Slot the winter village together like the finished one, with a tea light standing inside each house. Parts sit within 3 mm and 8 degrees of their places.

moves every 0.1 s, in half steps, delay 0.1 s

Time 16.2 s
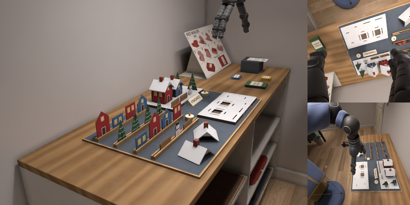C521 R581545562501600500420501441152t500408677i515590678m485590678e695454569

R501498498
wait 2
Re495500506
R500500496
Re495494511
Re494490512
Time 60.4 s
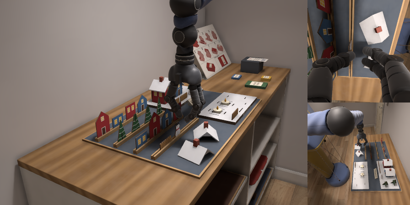C521 R520600476500600502584501445016t500480676i515518678m485519678e588474551

R427540445502500505500
R448554460
R472560477
R489550490
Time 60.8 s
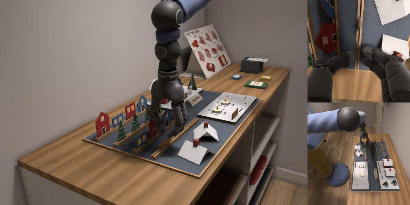C521 R507610466498600503584503445016t500480676i515518678m485519678e574480540

R499536497
R503518499
hold
hold
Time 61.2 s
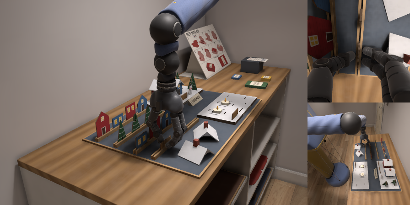C521 R506617466497600503584504445016t500480676i515518678m485519678e572486538

Rt500503500i500496500m500497500
Rt500504500m500496500
Ri500496500
Rt500504500i500495500m500496500
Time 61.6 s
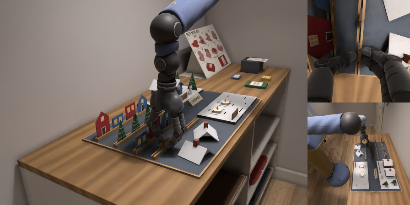C521 R506617466497600503584504445010t500483676i515515678m485516678e572486538

Rt500504500m500496500
Ri500495500m500496500
Rt500504500i500495500m500496500
Ri500495500m500496500
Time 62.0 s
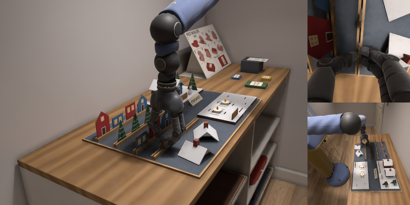C521 R506617466497600503584504445002t500487676i515511678m485512678e572486538

Rt500499500i500500499m500496500
Rt500504498i500496498m500497499
Rt500514494i500489495m500491496
Rt500523488i500482492m500485492
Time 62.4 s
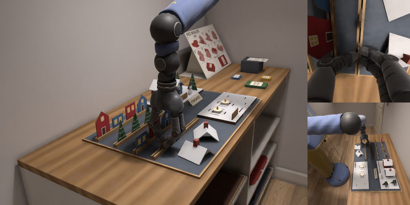C521 R506617466497600503584504445000t500487676i515509678m485509678e572486538

Rt500524487i500480491m500483491
Rm500482491
R499492497
R499476497
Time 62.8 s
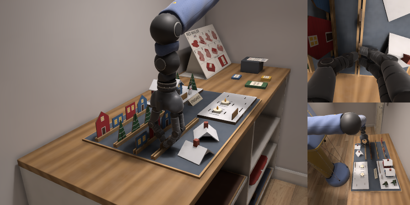C521 R506617466497600503584504445000t500489675i515509678m485509677e572486538

R501458498
R512434506e518456514
R525418517e532442525
R547426535499500497500
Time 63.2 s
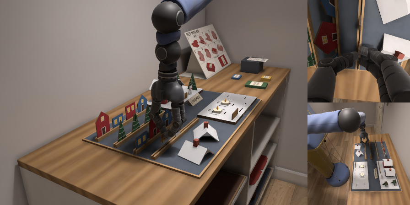C521 R507607467497600503584504445000t500489675i515508678m485509677e574481540

R566446552e567460554
R578464562497500496500e575440552
R581470566e578440549
R581474566499500497500e586466555
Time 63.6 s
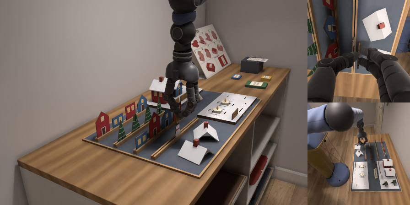C521 R521596479498600501584503445000t500489675i515508678m485509677e587469550

R582478564498500495500e590486557
R584482565e593490554
R582484564e595492551
R582488564499500497500e599496548
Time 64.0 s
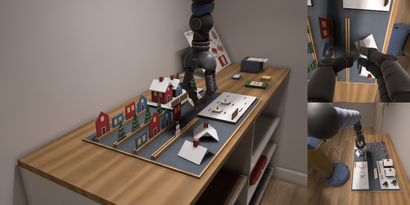C521 R539592493499600500584501445000t500489675i515508678m485509677e606463561

R582492564498500495500e599498544
R583496567e603504541
R584498565500500496500e606508538
R583502567499500497500e609508533
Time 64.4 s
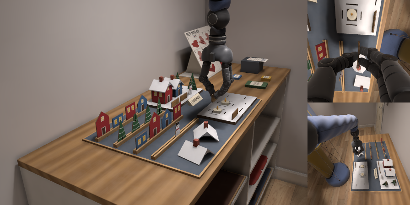C521 R556591508501600499584498445000t500489675i515508678m485509677e628462571

R584508565497500496500
R581514566
R580524563500500496500
R576536559500500496500
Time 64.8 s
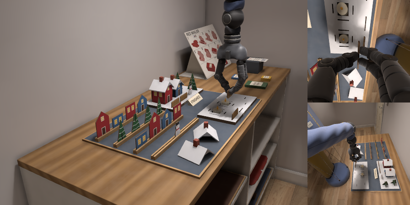C521 R574594522503600497584496445000t500489675i515508678m485509677e652465577

R568550552500500496500
R552560540
R532560525501500498500
R514550512501500498500
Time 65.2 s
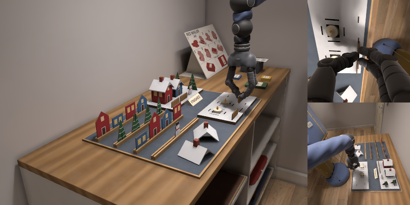C521 R587605532505600496584494446000t500489675i515508678m485509677e668473580

R504536502
R499516497
hold
R502496496
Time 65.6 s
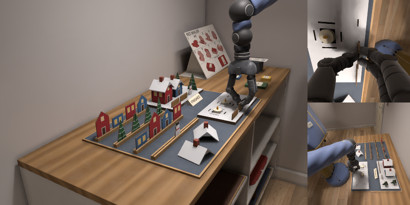C521 R588612533506600497584493445000t500489675i515508678m485509677e668478581

hold
R499498497
R499500497502500501500
R499502497504502502500
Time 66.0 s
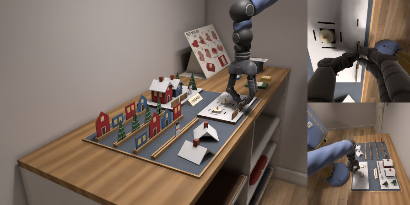C521 R588612533506600497584493445000t500489675i515508678m485509677e668478581

R500504496
R500504496
R501506498
R501508498
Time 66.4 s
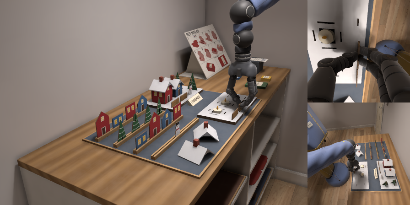C521 R588613533505600498583495445000t500489675i515508678m485509677e668479581

R501510498
R502510496
R502506496
R499502497
